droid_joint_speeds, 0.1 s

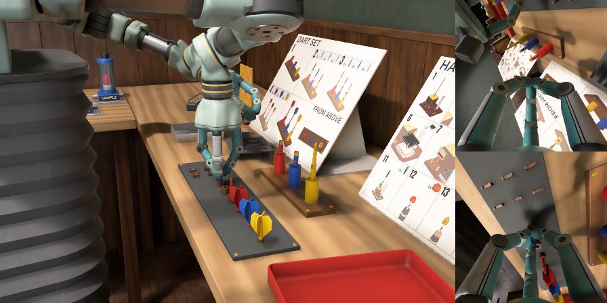R joints 87 15 -110 99 -121 83 -59, 457 -28 824, 1 0 -100, 50 -87 1, 1, tips 0 -7 146, 8 4 146, -8 4 146. L joints 74 41 -99 80 -27 39 74, 585 68 907, 19 -91 -37, -7 36 -93, 0, tips 0 9 146, 8 -2 146, -6 -4 146. Torso joints 362. Base. Camera 82 -823 1164, 42 85 -32, 89 -45 -1

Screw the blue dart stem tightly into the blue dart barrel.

[0.12, 0.01, 0.05, 0.07, 0.08, 0.08, -0.02, 1.00, 0.000, 0.000, 0.000, 0.000, 0.000, 0.000, 0.000, 0.000, 0.000, 0.00, 0.00, 0.00, 0.00, 0.00, 0.00, 0.00, 1.00, 0.000, 0.000, 0.000, 0.000, 0.000, 0.000, 0.000, 0.000, 0.000, 0.000, 0.000, 0.000, 0.00]
